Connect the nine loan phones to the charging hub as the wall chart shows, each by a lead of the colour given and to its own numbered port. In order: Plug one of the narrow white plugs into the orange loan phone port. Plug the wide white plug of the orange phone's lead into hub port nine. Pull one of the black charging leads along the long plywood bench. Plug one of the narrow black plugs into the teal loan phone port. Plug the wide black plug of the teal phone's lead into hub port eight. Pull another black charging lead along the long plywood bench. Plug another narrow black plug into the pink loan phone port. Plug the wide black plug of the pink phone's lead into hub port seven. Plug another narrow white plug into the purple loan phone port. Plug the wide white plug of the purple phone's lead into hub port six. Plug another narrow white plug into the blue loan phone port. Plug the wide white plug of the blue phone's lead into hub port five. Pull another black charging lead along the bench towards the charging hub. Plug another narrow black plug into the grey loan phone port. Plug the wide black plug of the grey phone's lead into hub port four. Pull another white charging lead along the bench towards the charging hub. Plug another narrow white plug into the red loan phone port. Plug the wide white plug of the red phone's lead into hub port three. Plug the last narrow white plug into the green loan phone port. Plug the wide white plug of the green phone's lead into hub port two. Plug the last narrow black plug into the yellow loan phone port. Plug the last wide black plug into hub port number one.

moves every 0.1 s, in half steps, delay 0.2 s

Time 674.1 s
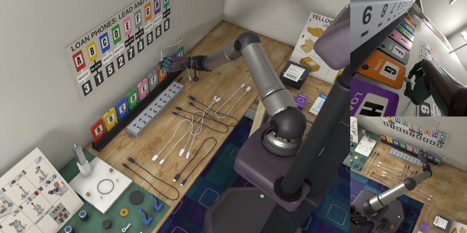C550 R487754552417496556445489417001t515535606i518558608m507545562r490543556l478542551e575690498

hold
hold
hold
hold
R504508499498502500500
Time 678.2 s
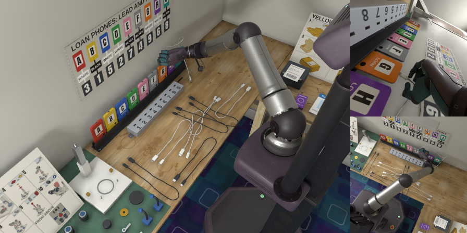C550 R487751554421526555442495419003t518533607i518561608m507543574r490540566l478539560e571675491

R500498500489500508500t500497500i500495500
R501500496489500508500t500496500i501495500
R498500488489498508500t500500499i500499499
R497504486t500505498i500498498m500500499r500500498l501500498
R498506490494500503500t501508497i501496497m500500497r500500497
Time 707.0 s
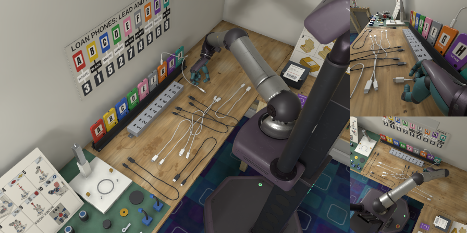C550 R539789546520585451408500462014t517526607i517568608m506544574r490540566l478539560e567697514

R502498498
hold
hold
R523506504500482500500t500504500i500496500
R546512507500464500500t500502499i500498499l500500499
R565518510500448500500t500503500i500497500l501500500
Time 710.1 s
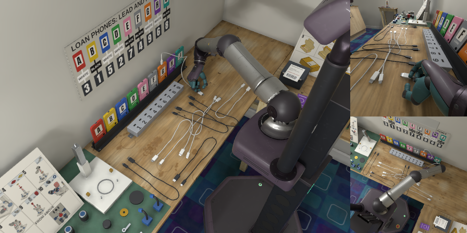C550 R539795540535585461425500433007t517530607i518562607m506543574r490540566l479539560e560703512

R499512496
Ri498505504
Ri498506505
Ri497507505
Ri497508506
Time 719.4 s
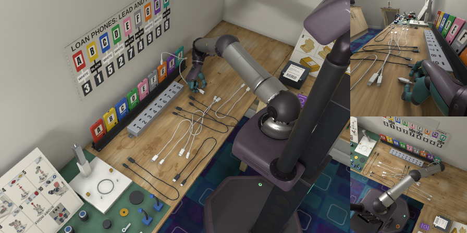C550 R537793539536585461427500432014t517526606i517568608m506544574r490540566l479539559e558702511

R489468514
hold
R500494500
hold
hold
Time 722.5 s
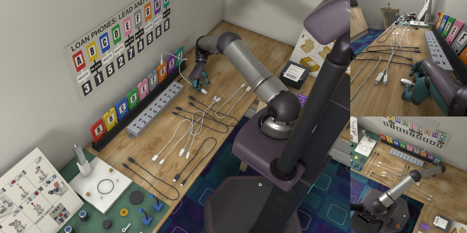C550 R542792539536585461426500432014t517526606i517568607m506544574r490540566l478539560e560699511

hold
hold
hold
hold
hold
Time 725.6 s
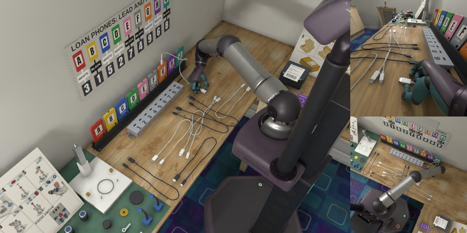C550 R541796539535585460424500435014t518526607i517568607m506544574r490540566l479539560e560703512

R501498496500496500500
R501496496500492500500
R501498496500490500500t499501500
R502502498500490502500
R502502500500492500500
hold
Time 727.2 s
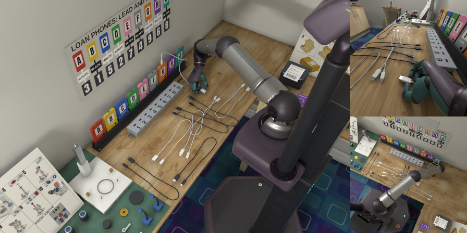C550 R541797539537585462428500430008t518530606i518564607m506544574r490540566l479539560e559704511

Rt499496500i500498500
Rt500502499i501498499l500500499
Rt500506498i501496498m500500497r500500497l501500498
Rt500509497i501494497l501500497
R502496498t500506498m500500497r500500497
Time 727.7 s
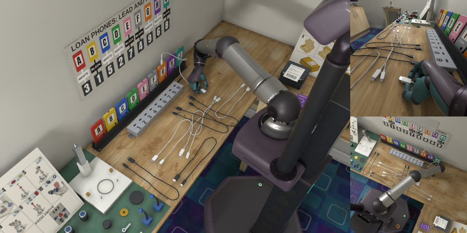C550 R541797539537585462428500430007t518529606i518560607m507544574r490540566l478539560e559704511

R502492498t500504499i500497499m500500497r500500497l501501497
R500484498t500503499m500500497r500500497
R500476500m500500497r500500497l500500498e506482499
R500466500m500500497r500501498l500500498
R502458500m500500497r500501498l500501498
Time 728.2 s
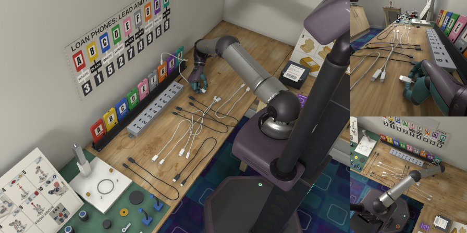C550 R541796539537585462428500430004t518533606i518559607m507544569r490540561l479540555e559703511

R502462498
R502474498
Rm500501500r499501499
hold
hold
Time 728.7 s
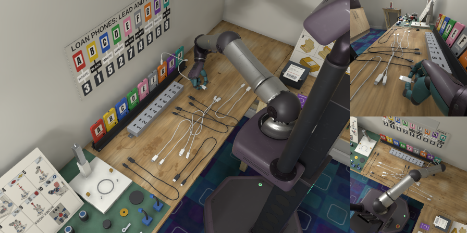C550 R541789539537585462428500430003t518533606i518560607m507544565r490541559l479540553e559698510

hold
R500468492512498510500
R501440484527496523500
R499420474546492536500t500503499i500496499r500501500
R496422466557488544500t500504498i501495498m500500499r500501499l500501499e520312425
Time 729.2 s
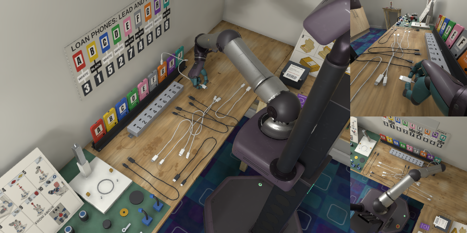C550 R541787539535587465429500430004t518533606i518560607m507545565r490541558l479541553e559696510

R487432466564486547500t500505498i501494498m500500498e535324418
R480442469566484548500t500506497i501493497r500501498l500501499
R472454473567482550500t501507497l500500499
R465464478567480552500t501508496i501492496
R458474484567480552500m500501499
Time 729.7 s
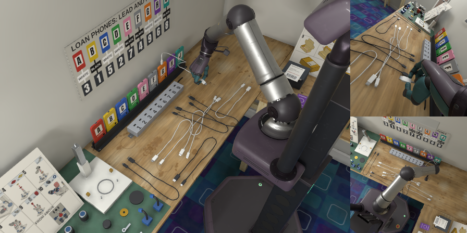C550 R537774535506600505434508426004t517533606i518559608m507545564r490543557l478542552e563661496

R449482489565478553500t500507497i501493497
R440492497563476553500t501508496
R433500503563472553500
R423514511561472553500e570538566
R414524519559472552500e559568586
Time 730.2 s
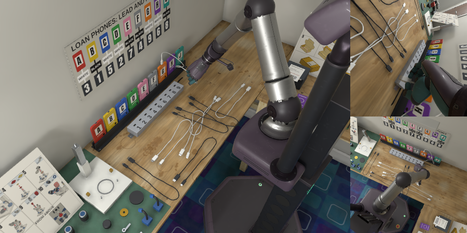C550 R525769534467582546440520422004t518533606i518559608m507546563r490543556l478541551e576646488

R413536525549476544500e535586589
R418544530539482531500e511592577
R434546527524488520500
R451542522
R472528514
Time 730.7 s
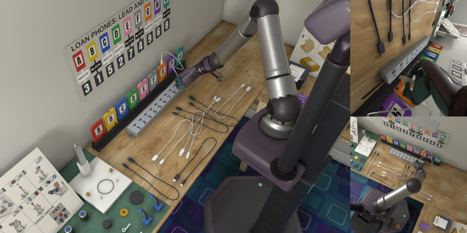C550 R507774539438549561446531421004t518533606i518559608m507546563r490543556l478541551e585658503

Rt500505497i501494497
Rt500503498i501496498
Rm500499501r500500501
Rm500499502l501500501
hold
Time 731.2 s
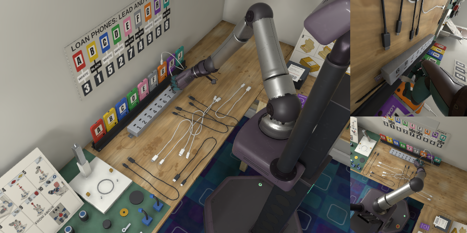C550 R502778541435545562447532421004t518533606i518559608m507546563r490543556l478541551e583666508

R500502500
R502506500502500502500
R502508500
R502508500
hold
R502504498
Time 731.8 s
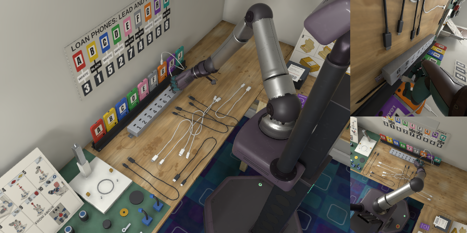C550 R502779541435544562447532422004t518533606i518559608m507545565r490543557l479541552e583667508

R502502498496500503500
R502500498491500506500
R502500500487500509500
R502498502484500511500
R505500503482500514500
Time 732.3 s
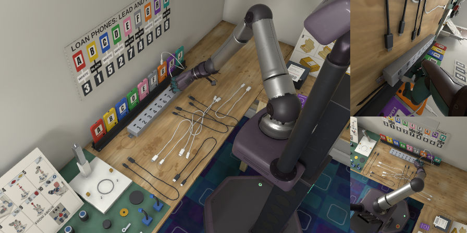C550 R502780541435544561446530421004t518533606i518559608m507545565r490543557l479541552e584668509

R505500505482500514500
R505502505482500514500
R505504503484500511500i501495498
R505504503487500509500t500504498i501494497m500500499
R505504503491500508500t500505498r500500499l500500499
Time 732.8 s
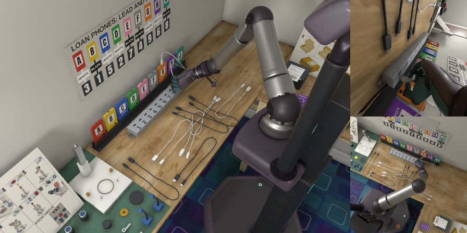C550 R502780542431545556444516418004t518533606i518559608m507545565r490543557l479541552e586672511

R505504503495500505500t501506498i501493497
R502504502496500503500t501507497i501492496m500500499
hold
hold
Rr500501499
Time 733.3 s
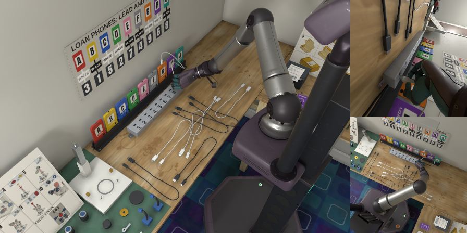C550 R503781542428546553444507418004t517533606i518559607m507545564r490543557l478541551e587674513

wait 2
R502496498
R499492496502500500500
R499488494513500491500
R497488493523500483500t501506497i501493497
R497488493534500477500t501503498i501495498
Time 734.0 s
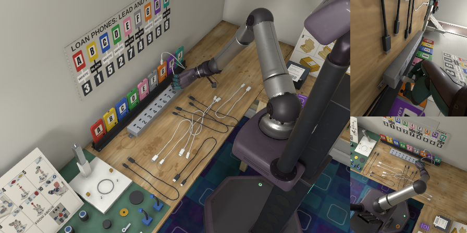C550 R503780542429546553444507418004t517533606i518559607m507545563r490543556l478541551e587674513

R496492491536500475500t500503499i501496499r500500501
R498494492527500481500m500500501r500499501l500500501
hold
Rm500500502r500499501
hold
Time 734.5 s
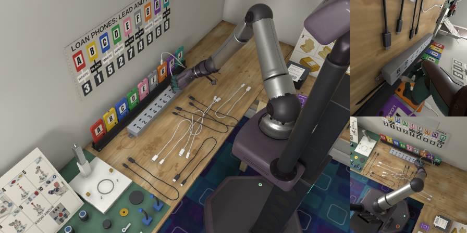C550 R502779542435544562446530421004t517533607i519559608m507545563r490543557l478541551e583667508

hold
R502500500496500501500
R502502502492500502500
R502506502
R502508502e506512509
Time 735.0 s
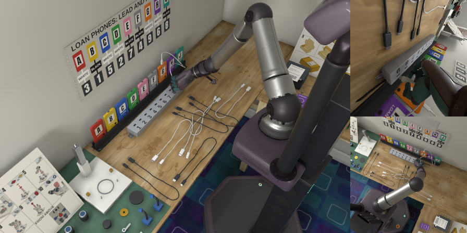C550 R502779541435544562447533422004t517532607i519559608m507545565r490542557l478541552e583666508

R502508500
R502508500
hold
hold
hold
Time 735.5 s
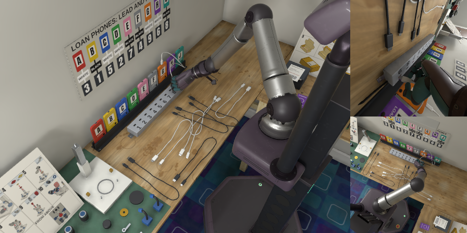C550 R502780542435546561447530421004t517532607i519559608m507545565r490542558l478541552e583668509

R500498498496500503500
R499498496493500507500
R499498496488500510500
R501498496486500511500
R502498500484500511500
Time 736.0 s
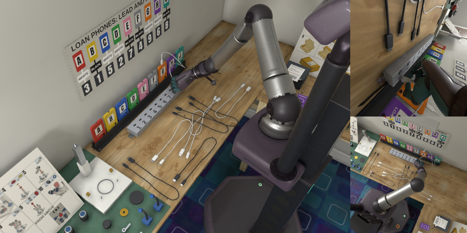C550 R502780541435546560446528420004t517533607i519559608m507545565r490542558l478541552e584668509

R504498501482500514500
R505500503482500514500
R505502505482500514500
R505502505484500511500
R505504503486500511500t502504498i500496498
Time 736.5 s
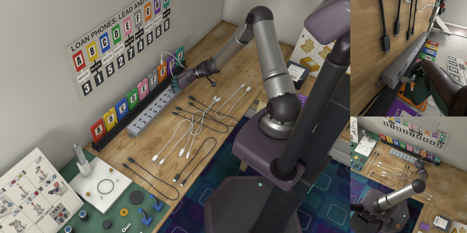C550 R502780541431547555444514418004t517533607i519559608m507545565r490542558l478541552e586672511

R505504503489500508500i500495498m500500499
R505504503491500506500t502505497i501494497r499501499
R502504502t502506497m500500498l501500499
Rt502507497i501493497
Rt502508497i501492496r500500499
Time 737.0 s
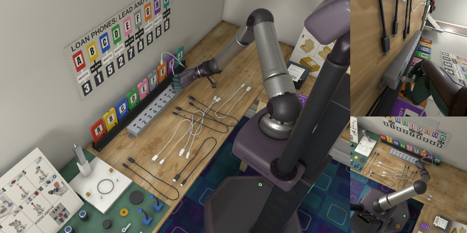C550 R503781542428547550444502417004t517533606i518559608m507545564r490542557l478541552e587675514

hold
hold
R502496498
R499492496502500500500
R499488494513500491500
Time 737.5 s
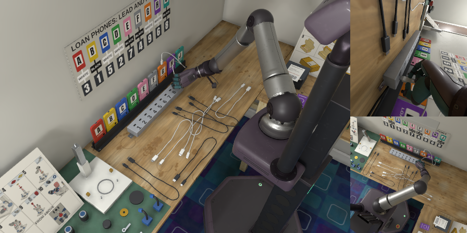C550 R503781542427547550444501417004t517533606i518559608m507545563r490543556l478541551e587676514

R497488493524500485500t501506497i501494497
R494490491532500478500t501504498i501496498
R496492491534500475500t501503498i501497498
R497496493527500481500m500500501r500500501l500500501
hold
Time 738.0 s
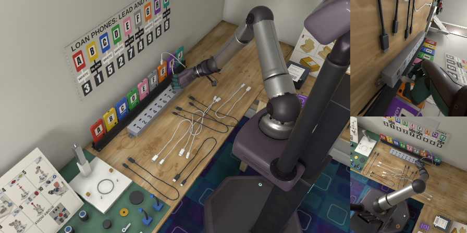C550 R502779542431547556445516418004t518533607i518559608m507545563r490543556l478541551e586671511

R502498498m500500502
hold
hold
R502500498507500497500
R502500500513500493500e504496499
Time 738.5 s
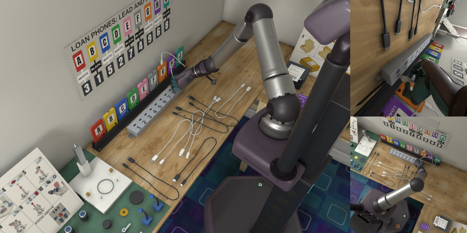C550 R502779541434546560446527420004t519533606i519560607m507545565r490543557l478541552e583667508

R502502500513500493500
R502502500
R502504500504500499500
R502504500
R502506500
